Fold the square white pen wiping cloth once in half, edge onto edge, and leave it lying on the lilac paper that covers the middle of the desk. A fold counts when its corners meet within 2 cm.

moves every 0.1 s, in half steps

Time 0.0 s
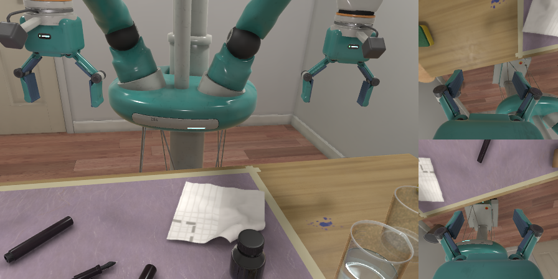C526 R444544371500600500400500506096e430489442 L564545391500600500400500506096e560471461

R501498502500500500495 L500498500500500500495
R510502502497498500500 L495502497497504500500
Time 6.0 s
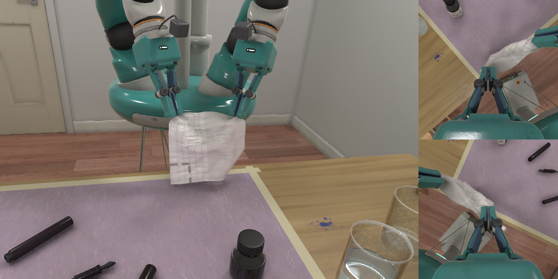C526 R486549387531588465425500434001e433469461 L518549391478588458412500548002e553462472

R472468522500480500500 L471468543501480502500
R480480517500486500500 L481480530501486502500
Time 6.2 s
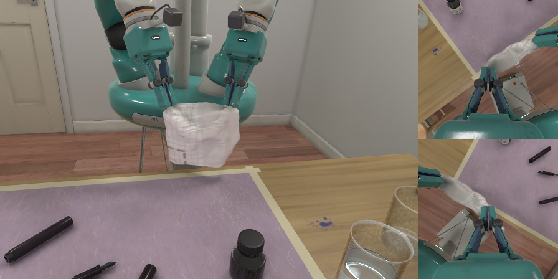C526 R483546389534588467430500429001e429467464 L515546395481588457409500542002e552460476

R489490509 L490490516
L495496507500498500500
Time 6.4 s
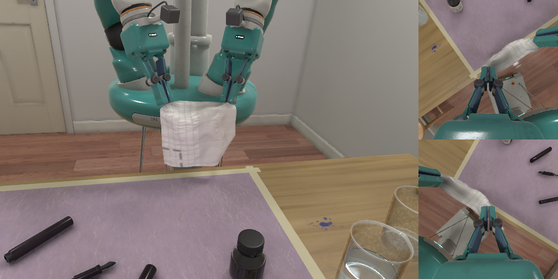C526 R482546390534588468431500428001e428466465 L514546396481588457408500540002e552459478

hold
hold
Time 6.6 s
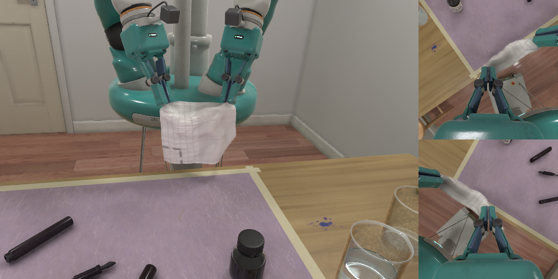C526 R482546390534588468431500428001e428466465 L514546396481588457408500540002e552459478

hold
hold
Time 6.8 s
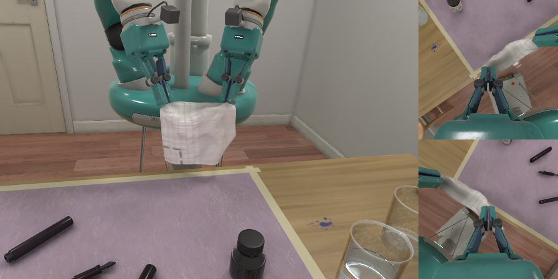C526 R482546390534588467431500428001e428466465 L514546396481588457408500540002e552459478

hold
L500496500
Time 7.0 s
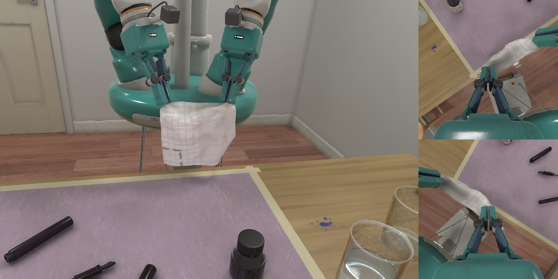C526 R482546390534588467431500428001e428466465 L514546396481588457408500540002e552459478

hold
hold
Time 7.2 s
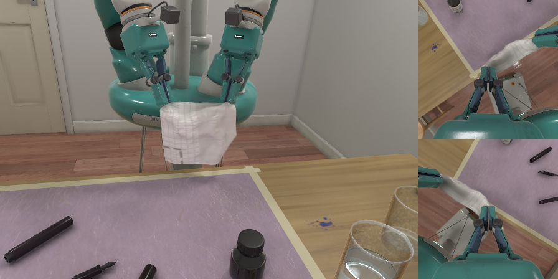C526 R482546390534588467431500428001e428466465 L514546396481588457408500540002e552459478

hold
hold
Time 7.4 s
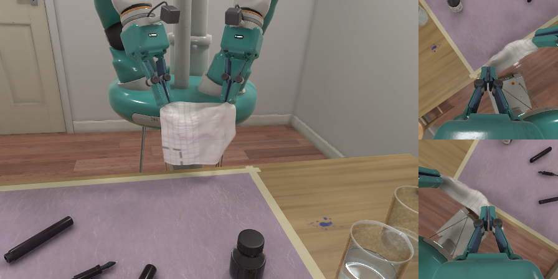C526 R482546390534588467431500428001e428466465 L514546396481588457408500540002e552459478

hold
hold
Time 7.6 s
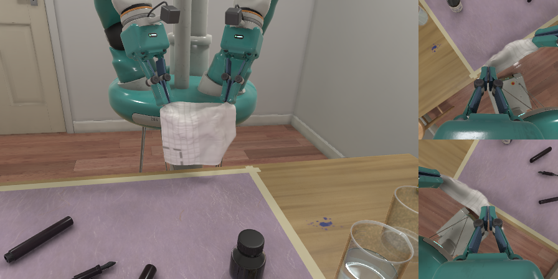C526 R482546390534588467431500428001e428466465 L514546396481588457408500540002e552459478

hold
hold
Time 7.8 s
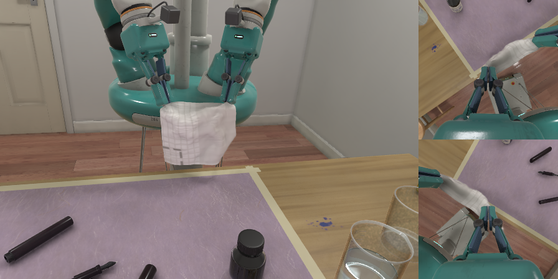C526 R482546390534588467431500428001e428466465 L514546396481588457408500540002e552459478

hold
hold
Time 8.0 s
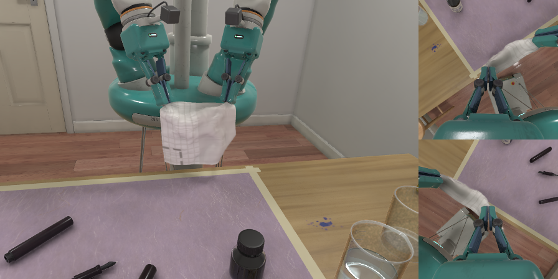C526 R482546390534588467431500428001e428466465 L514546396481588457408500540002e552459478

hold
hold
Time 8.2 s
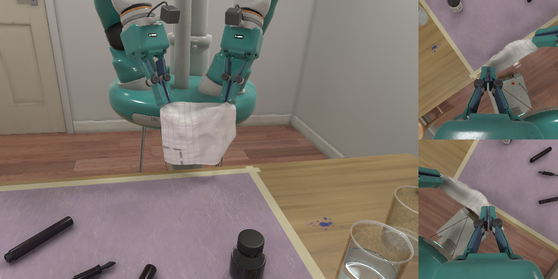C526 R482546390534588467431500428001e428466465 L514546396481588457408500540002e552459478

hold
R502508487 L502508487
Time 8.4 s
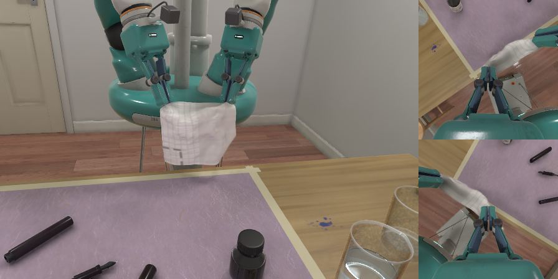C526 R482546389534588467431500428001e428466465 L514546396481588457408500540002e552459478

R505520472 L508520472
R511534451 L511534451
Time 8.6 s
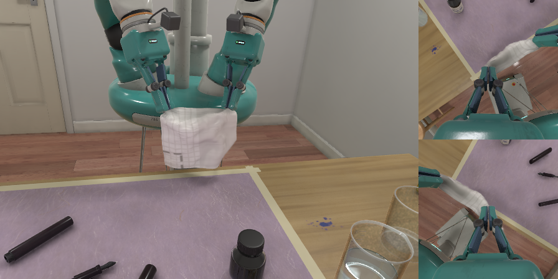C526 R483549385534588468431500428001e429468462 L515549392481588457408500540002e551460475

R513542439 L514542437
R515542432 L515544432
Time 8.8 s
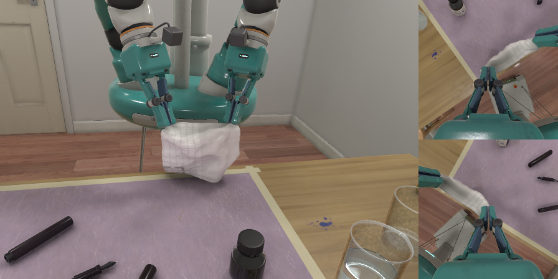C526 R484554378534588468431500428001e431472456 L516554385481589458408500540002e551463468

R516540430 L516540430
R515540432 L516538430
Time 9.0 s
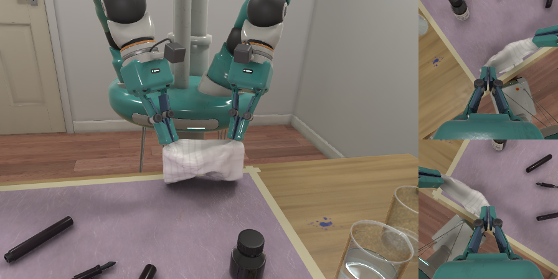C526 R486559370534588468431501428001e435479450 L518559377481589458408500540002e550467461

R515540432 L515540432
R513540436 L513540436
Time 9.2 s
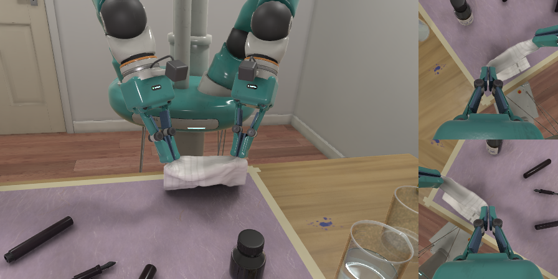C526 R488563363534588468431500428001e438486444 L519564370481589458408500540002e549472454

R512538444 L514536443
R509534458 L510534460
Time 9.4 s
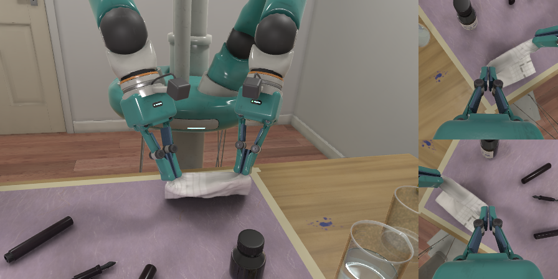C526 R489568357534588468431501428001e440493440 L520568364481589458408500540002e549477449

R506532476 L506532476
R501530504 L500530506
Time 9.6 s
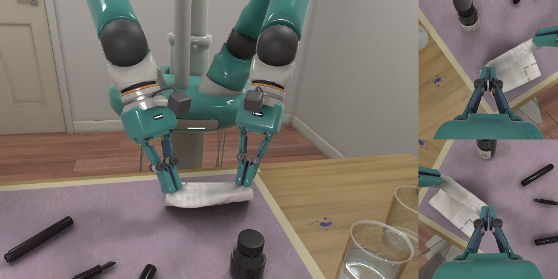C526 R489572355534588468431500428001e442498437 L521572362481588457408500540002e548480445

R495526531 L495526531
R488518547 L491520548
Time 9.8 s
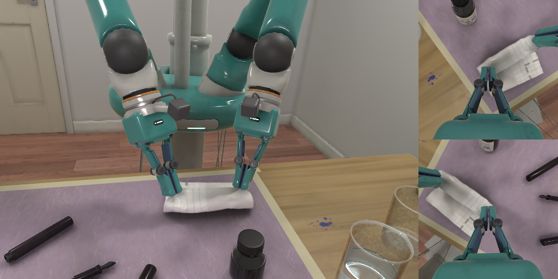C526 R489575359534588467431500428001e441496438 L520575366481588457408500540002e549480445

R488514553 L489514552
R491510545501498502500 L488508545
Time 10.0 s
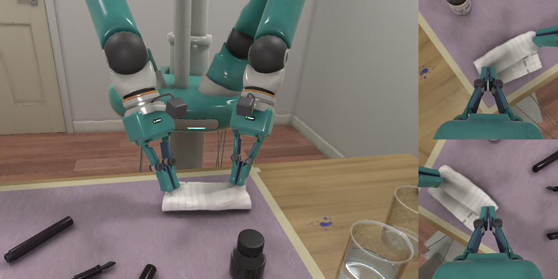C526 R487577365534588467431500428001e438492440 L519577371481588457408500540002e549478447

R493504535 L492504533
R496500520 L496502520
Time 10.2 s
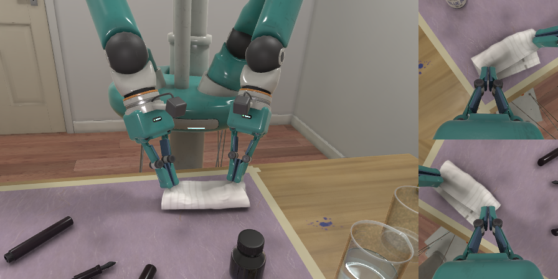C526 R487577368534588468431500427001e437490441 L518577374481588457408500540002e549477449

R499498508 L498498510
R500498503
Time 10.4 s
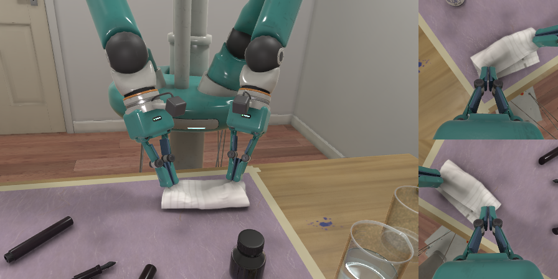C526 R487577368534588468431500427001e437489442 L518577375481588457408500540002e549477449

hold
hold
R501498510500508500500 L503498503500506500500
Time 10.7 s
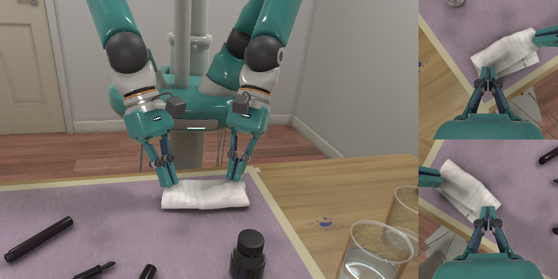C526 R487577368534588468431500427001e437489442 L518577375481588457408500540002e549477449

R501500520500514500500 L505500506500512500500
R505500527500518500500 L508500506498516501500
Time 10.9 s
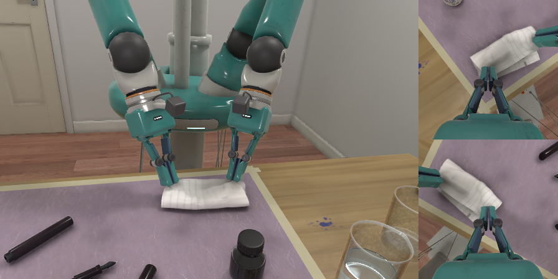C526 R487578370532588466428500431001e437488443 L519577375480588458410500544002e550477449

R505502530500518500500 L507502508500520500500
R502506527500518500500 L507506508500520500500
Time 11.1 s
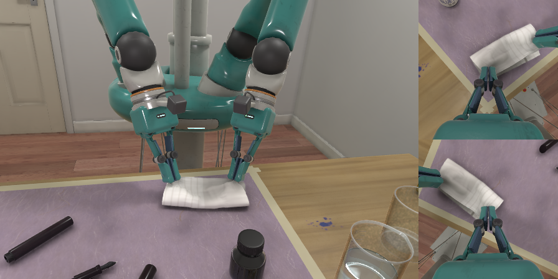C526 R487578373530588464423500436001e438486444 L519578376476588459414500550002e551477449

R503510524500516500500 L505510506500518500500
R504514520500514500500 L504516505500512500500
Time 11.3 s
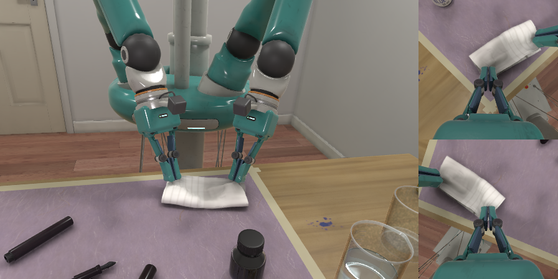C526 R487579376528588462419500441001e439485445 L520579377474588461417500556002e553478449

R503518516500510500500 L501518504500508500500
R501512507500506500500 L500512503500506500500
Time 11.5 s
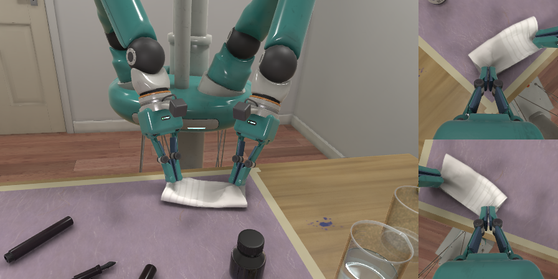C526 R488582377526588461417500444001e439485445 L520582377472588462419500558002e553479448

R500504503 L500504503
L501500502
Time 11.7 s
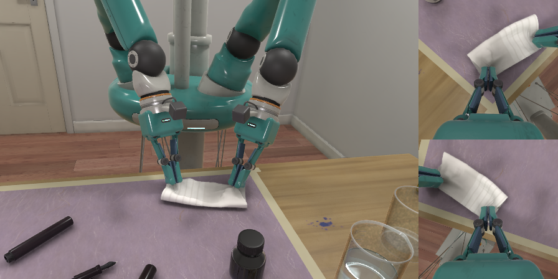C526 R488582378526588461417500445001e440485445 L520582377472588462420500560002e553480447

hold
hold
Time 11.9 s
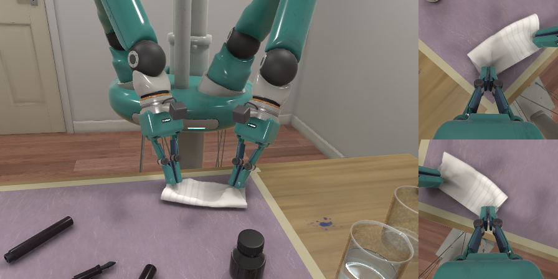C526 R488583378526588461417500445001e440485445 L520583377472588462420500560002e553480447

hold
R501496502500500500518 L500496503500500500518
hold
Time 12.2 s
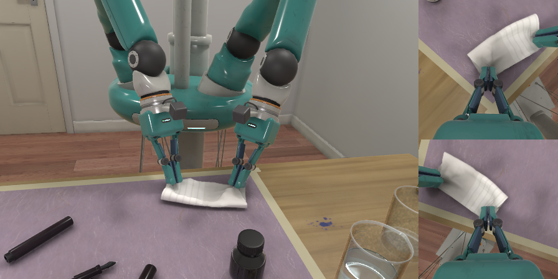C526 R488582378526588461417500445001e440485445 L520582377472588463420500560002e553480447

hold
R498498501 L500498500
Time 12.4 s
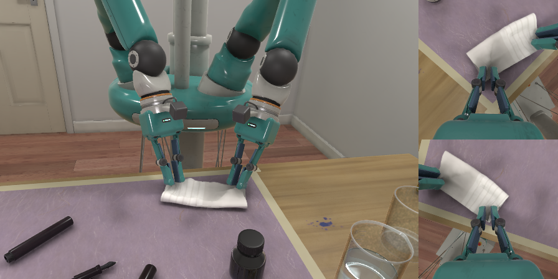C526 R488582378526588461417500445016e440485445 L520582377472588463420500560015e553480447

hold
hold
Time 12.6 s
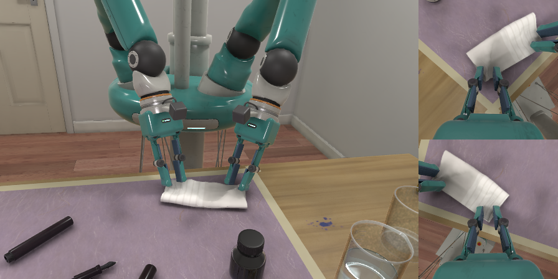C526 R488583378526588461417500445019e440485445 L520583377472588463420500560020e553480447

R500488503500500500508 L501488504500500500507
R497470505 L502472506
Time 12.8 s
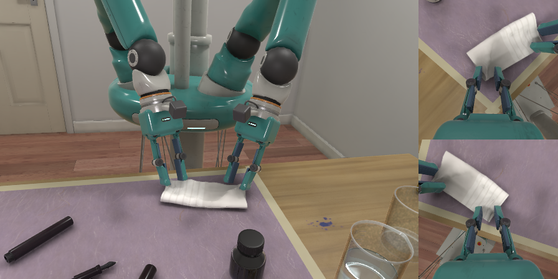C526 R488581378526588461417500445027e439485445 L520581377472588463420500560027e553480448

R492452512500500500517 L508452512500500500516
R487438522 L514434519
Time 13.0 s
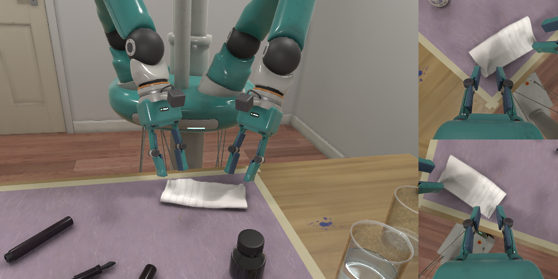C526 R487576379526588461416500445038e438482448 L522576379472588463420500559038e554477450

R484430530500500500522 L519430528500500500522
R478432535 L523432536
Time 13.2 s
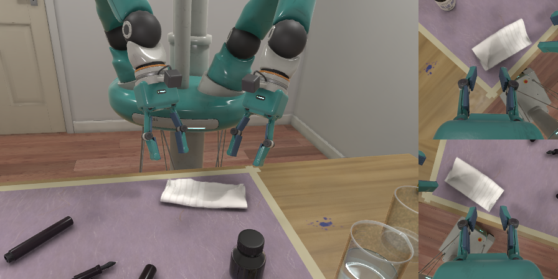C526 R485568383526588461416500445053e436476452 L524568382472588463420500559052e555472456

R476446534500500500513 L522446534500500500513
R482462529 L519462525
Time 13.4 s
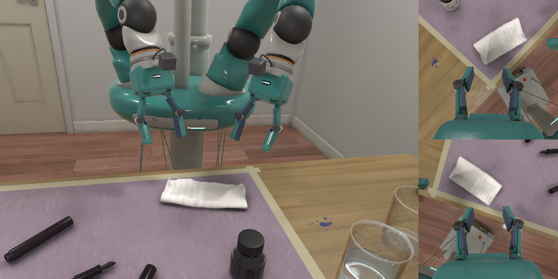C526 R482563386526588461416500445060e433472457 L526563385472588462420500559060e556469462

R490478516 L513478515
R495490507
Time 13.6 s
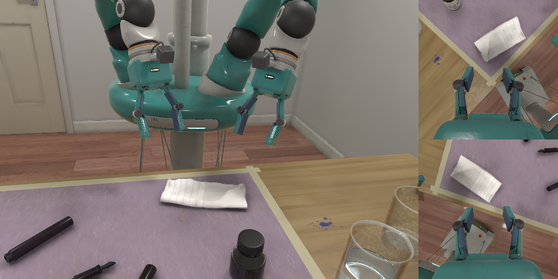C526 R481561388526588461417500445060e431470459 L527561387472588462420500559060e557467465

L501496502
hold
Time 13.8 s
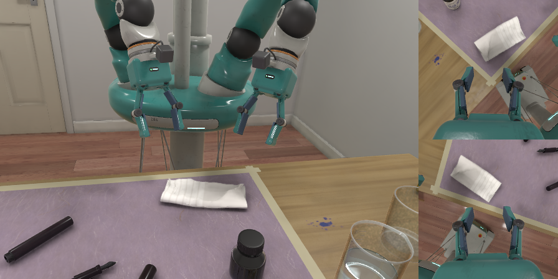C526 R481561388526588461417500445060e431470459 L527561387472588463420500559060e557467465

hold
hold
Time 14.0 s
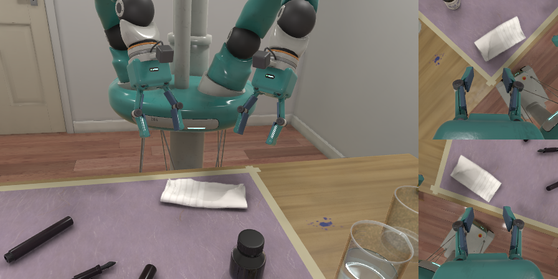C526 R481561388526588461417500445060e431470459 L527561387472588463420500559060e557467465

hold
hold
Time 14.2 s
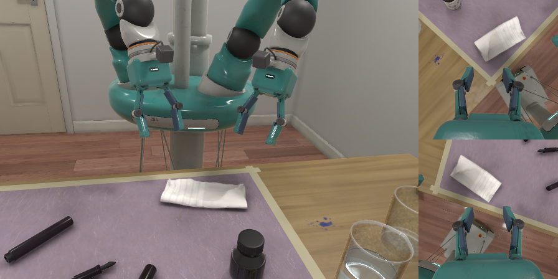C526 R481561388526588461416500445060e431470459 L527561387472588463420500559060e557467465

hold
hold
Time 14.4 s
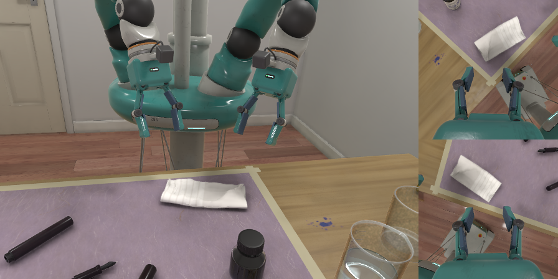C526 R481561388526588461416500445060e431470459 L527561387472588463420500559060e557467465

done
